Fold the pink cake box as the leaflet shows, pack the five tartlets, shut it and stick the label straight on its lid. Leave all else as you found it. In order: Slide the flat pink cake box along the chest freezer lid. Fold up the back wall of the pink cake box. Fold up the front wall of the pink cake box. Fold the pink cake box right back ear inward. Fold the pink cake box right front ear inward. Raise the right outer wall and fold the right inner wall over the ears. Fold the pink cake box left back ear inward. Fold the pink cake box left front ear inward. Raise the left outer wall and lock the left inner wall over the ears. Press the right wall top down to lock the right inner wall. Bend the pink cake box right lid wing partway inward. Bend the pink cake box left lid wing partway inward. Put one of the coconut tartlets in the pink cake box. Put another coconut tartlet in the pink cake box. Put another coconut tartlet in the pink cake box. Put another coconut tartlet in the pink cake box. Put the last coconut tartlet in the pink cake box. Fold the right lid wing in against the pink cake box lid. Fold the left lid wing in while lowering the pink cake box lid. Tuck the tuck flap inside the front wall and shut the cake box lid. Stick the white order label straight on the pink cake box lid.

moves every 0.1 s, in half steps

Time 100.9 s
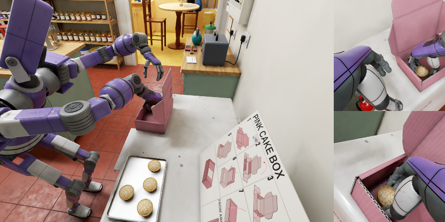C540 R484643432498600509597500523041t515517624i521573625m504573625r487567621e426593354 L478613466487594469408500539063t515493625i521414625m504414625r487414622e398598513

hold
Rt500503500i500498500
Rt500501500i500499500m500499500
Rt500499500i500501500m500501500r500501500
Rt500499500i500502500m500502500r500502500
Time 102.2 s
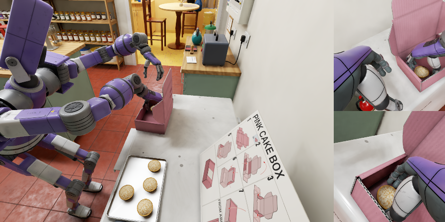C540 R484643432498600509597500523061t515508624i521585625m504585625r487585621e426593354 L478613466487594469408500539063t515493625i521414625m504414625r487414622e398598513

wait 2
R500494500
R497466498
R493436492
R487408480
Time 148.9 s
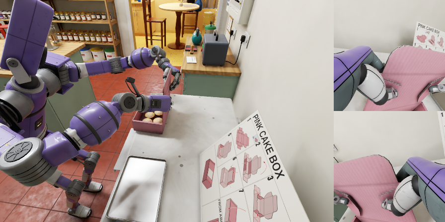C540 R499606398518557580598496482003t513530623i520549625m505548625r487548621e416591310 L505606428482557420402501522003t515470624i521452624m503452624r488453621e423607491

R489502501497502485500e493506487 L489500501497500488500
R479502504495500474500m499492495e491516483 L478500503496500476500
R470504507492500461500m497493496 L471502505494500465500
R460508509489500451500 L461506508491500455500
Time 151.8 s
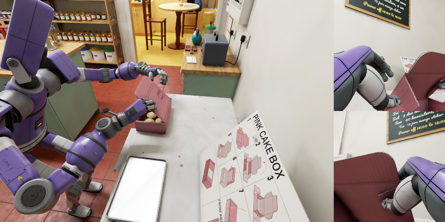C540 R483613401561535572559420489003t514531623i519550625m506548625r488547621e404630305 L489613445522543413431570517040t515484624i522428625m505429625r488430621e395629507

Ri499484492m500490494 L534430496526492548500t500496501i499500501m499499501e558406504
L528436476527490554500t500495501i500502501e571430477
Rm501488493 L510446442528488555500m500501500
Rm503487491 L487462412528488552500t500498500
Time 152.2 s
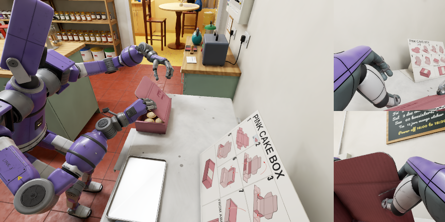C540 R483613401561535572559420489003t514531623i521550625m502548625r488547621e404630305 L494600443506564423410537523042t515482625i521425625m504426626r488425622e408611505

L471474394526490551500i500501500
Rm501489493 L464478386526490548500
L461482387523492543500
L462486389517494536500
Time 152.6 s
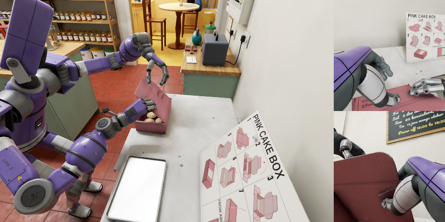C540 R483613401560535572559420489003t514531623i521550625m504548625r488547621e404630305 L487595421485576437402498520040t515481625i521426625m504426625r488425622e423600492

Rm502488493 L465494405511496521500
L470498421505498509500e524482463
L481500455
hold
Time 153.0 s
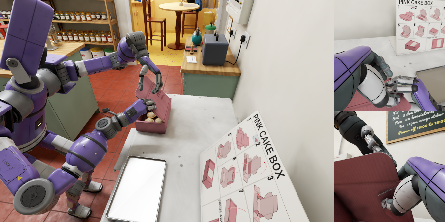C540 R483613401560535572559420489003t514531623i521550625m505548625r488547621e404630305 L480594402476578442403483517040t515481625i521426625m504426625r488425622e429596483

Rm500489494
hold
hold
hold
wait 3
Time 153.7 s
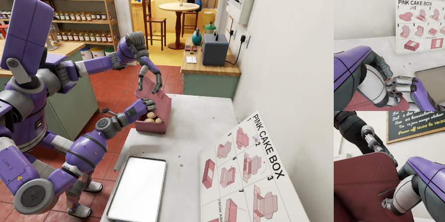C540 R483613401561535572559420489003t514531623i521550625m506548625r488547621e404630305 L480594402476578442403483517040t515481625i521426625m504426625r488425622e429596483

R515496497514484524500t498514496i499492497m499495497r500499499 L486506505497496478500
R529494492529470550500t501500500i500499500m500499500r500499500 L474510508495494458500
R530498488536470561500t500499500i500501500m500501500r500501500 L474510508497496465500
R525504487541478562500t500500499i500503500m501502500r500501500 L482510501499500482500
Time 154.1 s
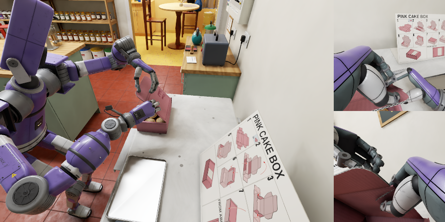C540 R486612401534534588584447488010t514524624i521549625m506549625r487549622e406622302 L476596403496580440401505514036t516477624i521426625m504426625r488425622e424600491

R521514489544484564500t500502499i500504500m501503500r500502500 L488510499501502493500t498504500
R517520491544488564500t500504499i500504500m501504500r500502500e508462493 L490510500501500496500t498505500
R510524493545492560500t502502499i500514501m500511500r500511499e504482498 L489510501501500493500t498506501
R504528495541498552500t504499499i500515500m499516500r500518499e498502499 L488510503502500491500t498507501
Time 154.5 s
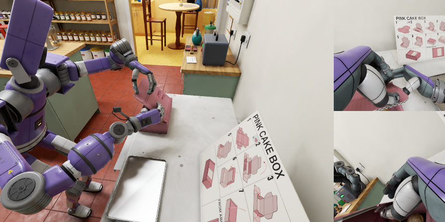C540 R488614400517517597598486486024t510516624i521555625m507554625r487557623e407615301 L474597403499580440401509514037t516478624i521426625m504426625r488425622e422602493

R498530499527500546500t506495499i500519500m498519500r501525498e500492497 L486514502503500492500
R497524498514500541500t507490499i500520500m498518500r502527497 L484516501505500494500
R497516498505500526500t508486499i500519500m499518500r502521497 L484518501506500492500t499505500
R496508499502500517500t508487500i500512500m499514500r500518496 L487518500506500495500
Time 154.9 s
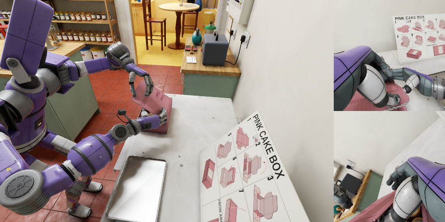C540 R488619399513508599598515486064t514503623i521583625m505580625r490591619e408612300 L471601403504582443402515515040t515481625i521426625m504426625r488425622e420603496

R497502500t507491500r500510498 L493512499504498498500
Rt507495500r500508498 L497504500503500500500
Rt502506501r498493503 L500502500
Rt500508501r498489504 Lt498502500
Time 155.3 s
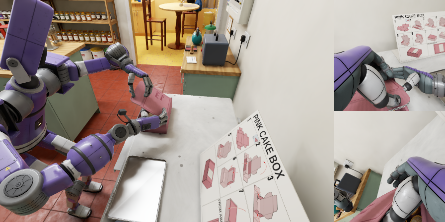C540 R487619399513508599598517486072t514499623i521586625m504586625r489596619e408611300 L471602403504583444402515515041t516482624i521426625m504426625r488425622e420603496

Rt500508501r498489504
Rt501505501r499492502
Rt503509501i500497500m500498500 Lt498502500
R500500503t503516501i500493500m500496500
Rt503523500i500489500m500495500 Lt497502500
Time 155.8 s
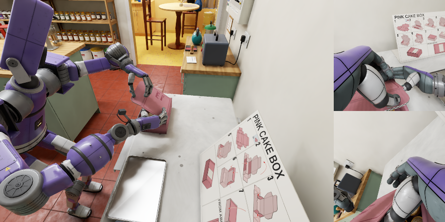C540 R487619399513508599598516486065t512503624i521583625m504584625r489592621e408611300 L471602403504583444402515515040t516481624i521426625m504426625r488425622e420603496

Rt503520500i500493500
Rt504513500i500499500m500500499
Rt505507500i500504500m500502500
Rt505503500i500506500m500503500 L500506500501498498500t497504501
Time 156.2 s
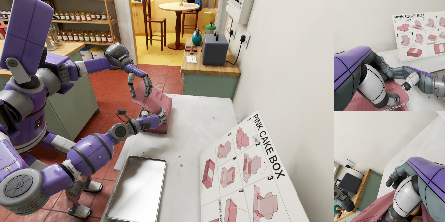C540 R487619400513508599598516486053t510511624i521577625m504581625r489593621e408611300 L471601403504583444402515515039t515480624i521426625m504426625r488425622e420603496

Rt505502500i500506500 L494520501503496490500
Rt505502500m500502500 L487536500507492481500
Rt505502500i500503500 L487542497514492473500
L494540495518492471500
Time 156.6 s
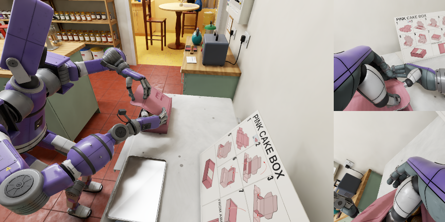C540 R487619400513509599598516486061t509508624i521583625m504584625r489592621e408612300 L469605404514584448404524512040t516481625i521426625m504426625r488425622e418605497

Rt507501500m500501500 L501536496518492471500
L508532496517492475500
Rt506501501i500501500 L515526494517494485500
L520522493517494498500
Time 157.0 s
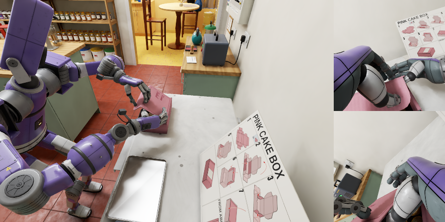C540 R488619400513508599598516486062t509508623i521585625m504585625r489592621e408612300 L470612403533586461409540511041t516482625i521426625m504426625r488425622e419608495

Rt506501501 L524520496517494508500
L522516497514494511500t497500499
L514512498509496507500
L507508501505498504500t497497499
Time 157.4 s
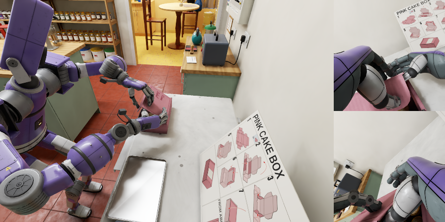C540 R488619399513508599598516486062t510508624i521585625m504585625r489592621e408611300 L474615402529591470407534512044t515485624i521426625m504425625r488425622e424607490

Lt500496500i500502500m500502500r500504500
L504504501t501491499i500504499m500503499r500501500
hold
L506506499504498495500r500501500
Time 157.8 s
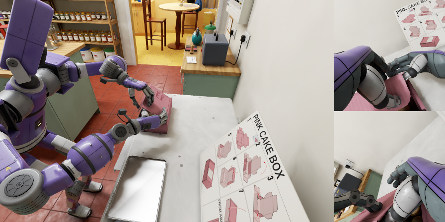C540 R488619400513508599598516486062t510508624i521585625m504585625r489592621e408611300 L474615402529591471406533512042t515484624i521428625m504425625r488425622e424606489

L507508498507496488500e503498500
L508510499505496481500m500503500
L507508501502498478500r500502500
L507508501499500482500i500501500
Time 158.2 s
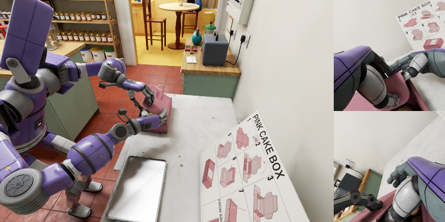C540 R488619400513508599598516486062t511508624i521585625m504585625r489592621e408611300 L475616402540588474411544511037t516481624i521429624m504428625r488427622e424607490

L506506499498500486500t499496500i500502500
Lr500501500
L504504501
Lr500501500
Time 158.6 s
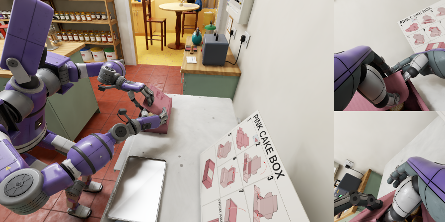C540 R488619399513508599598516486062t512508624i521585625m504585625r489592621e408611300 L476616402545585473414550511035t516479624i521430625m504428625r488428622e423609490

hold
R496502502 Lt498498500r500501500
R493506502499500494500 L499514502497500490500t498497500
R490512503498500483500 L493526502497498480500r500501500
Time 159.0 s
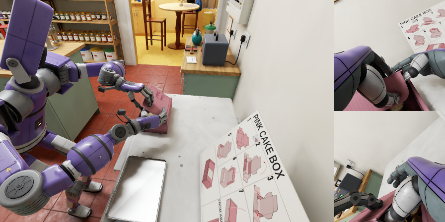C540 R487619400513509599598513486062t512508624i521585625m504585625r489592621e407612300 L475617402549583472416553511034t515479624i521431625m504428625r488429622e422610491

R488518503497500475500 L490538503496498472500r500501500
R486520505498500470500 L490542503496500469500r500502500
R488520503496500472500 L490540503496500469500
R490518503497500475500 L493536502497500475500
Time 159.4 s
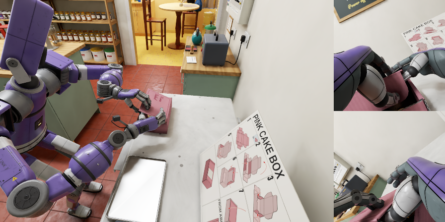C540 R485623400515509598599491486062t512508624i521585625m504585625r489592621e403626302 L473623402566570470429570509033t515478624i521430625m504428625r488429622e417619494

R493516502499500479500 L496528502499500489500
R494514501499500484500 L499518502501500506500t498496500i500504500m500503500
R496512502499500489500 L502508501503498522500t498495499e514478495
R497510500499500492500 L504502501505498536500r500502499e522462492
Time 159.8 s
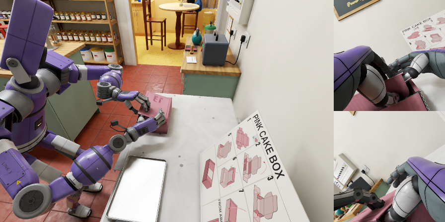C540 R484625400516508598597480486062t512508624i521585625m504585625r489591621e400635305 L472626403563572471427568509033t514478624i521431625m504429625r488429622e417620494

L506498502506500545500t499495499
L506494502507500546500t501494499m500504499
L504496501506500532500t502492499i500501500m500503500r500501500
hold
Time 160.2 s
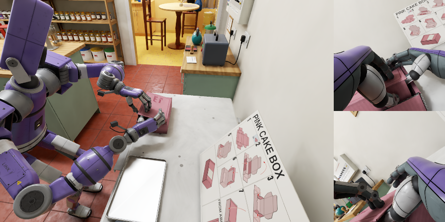C540 R484625400516508598596477486063t512507624i521585625m504585625r489591621e399636305 L471624403541588474411545512034t514480624i521433625m505427625r488429622e421612492

R499504502 L502504501501500506500
hold
hold
R498502496499500492500 L496506499503498510500r500501500
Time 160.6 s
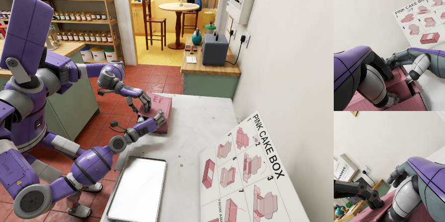C540 R483625400516508598596477486063t512508624i521585625m504585625r489591621e399637305 L471624403540588474411544512035t514480624i521433625m505427626r488428622e421612492

R497502490498500483500 L489506501507498518500t501496499i500497500m499501499r500498500
R496500479498500486500 L489504501507498523500t501506500i500488500m499494499r500493500
R494498468499500492500 L490502500508498526500t500514500i500482500m499490499r500487500
R493496460501500493500t502503500i500493500m500494500r499500500 L493498499509498527500t500515500i500485500m500490499r500492500
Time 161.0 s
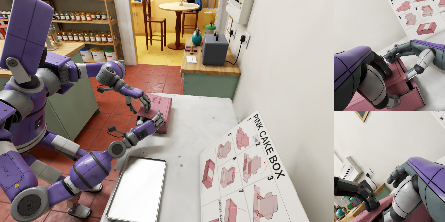C540 R482625395517507598593467487063t513507624i521585625m504585625r488587622e396640305 L468625403525595480405528513052t515486624i521419625m504418625r488419622e424609489

R494496455499500492500t503501500i500501500m500501500r499500500 L496496499512498527500t500509500m500492500r500492500
R495494448499500492500 L500496500510498526500m500495500
R492488441499500492500 L501500498508498522500e516478479
R490476431499500489500r501500500 L501508498507500520500
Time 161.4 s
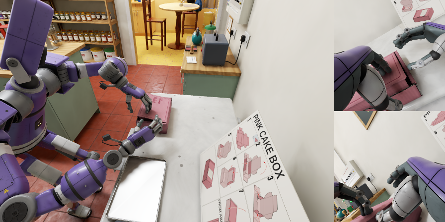C540 R481624385517507598591461487063t515508624i521586625m504586625r487587622e391639299 L467625403510599486402512513064t515492624i521414625m504412625r488414622e428605484

R487462425495502484500 L501514498507500518500m500500501
R483466437481512475500 L500518500505498516500
R480478454468522470500 L498520499505498514500m500501501
R480486464458528465500 L498520499504500511500
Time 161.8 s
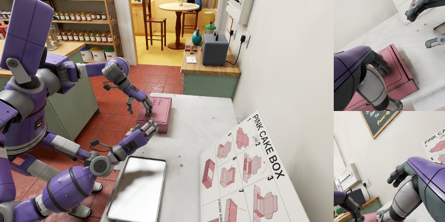C540 R478618372527516595582445486063t515508624i521586625m504586625r488587622e384635291 L467628403499600490401500513064t515492624i521414625m504411625r488413622e429605482

R478488466457528464500 L498518499m500503500
R478490466458530463500 L499512502502500504500
R477490462457530461500 L499512502m500504501
R472492451457532461500
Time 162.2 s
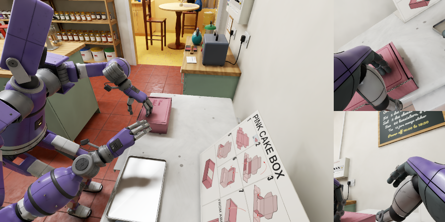C540 R474616363557534575558419493063t515508624i521586625m504586625r488587622e375635286 L467629403497600492401498513064t515492624i521414625m505411625r488413622e430605481

R466496436461530465500 Lm499505501
R455500415470528470500 L497512500
R447504398478524473500 Lm499505501
R443508388486520476500 Lm499506501
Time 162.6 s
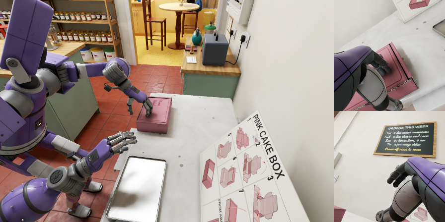C540 R464616343577533554538408502063t515508624i521586625m504586625r488587622e357641285 L467629403497600492401498513064t515492624i521414625m504412625r488413622e430605481

R444510386490516480500e398558540
R445510384492516481500
R444514383492518481500t499500500 Lm500507501
R449516382495516484500 Lm500507502
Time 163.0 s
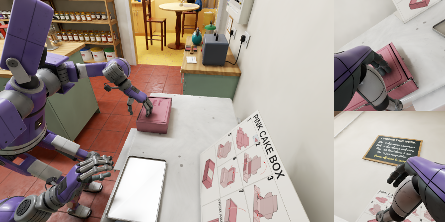C540 R453617318587525542525403504063t515508624i521586625m504586625r488587622e338652294 L467629403497600492401499513064t515492624i521414625m504412625r488413622e430605481

R456520383498514486500 Lm500508502
R466524380503512487500
R474530379506512489500e507526530
R480534379506510492500e519518517 Lm499508500
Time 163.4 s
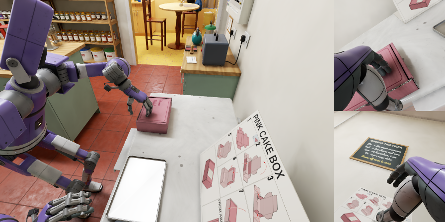C540 R446622293593517534517401502063t515508624i521586625m504586625r488587622e334658302 L467629403498600492401499513064t515492624i521414625m504413626r488413622e430605481

R488538382508510493500
R511536407506506495500 Lm499509500
R531532440502504497500
R528518471501502498500 Lm500508500
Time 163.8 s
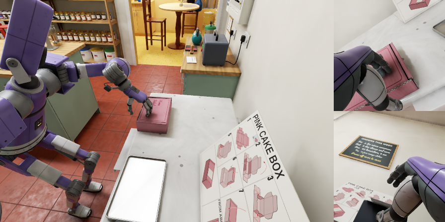C540 R448628276594513531514401499063t515508624i521586625m504586625r488587622e342659301 L467629403498600492401499513063t515492624i521414625m504414626r488413622e430605481

hold
hold
hold
R516500502t500503500i500497500m500497500r500497500 L496500502
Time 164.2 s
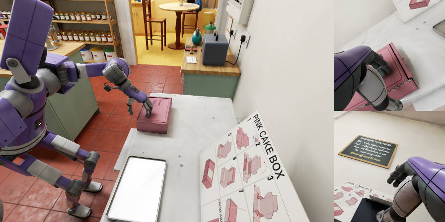C540 R449629275595512530514401498063t515508624i521586625m504586625r488587622e344659301 L467629403497600492401498513062t515492624i521414625m504415625r488413622e430605481

R532502502t500505500i500495500m500495500r500495500 L496486502
R537500501t500505500i500495500 L500474500
R533500500500502500500t500505500i500495500m500495500r500495500 L503468500m500496500
R520500500t500504500i500495500m500495500r500495500 L505466506499502502500m500493500
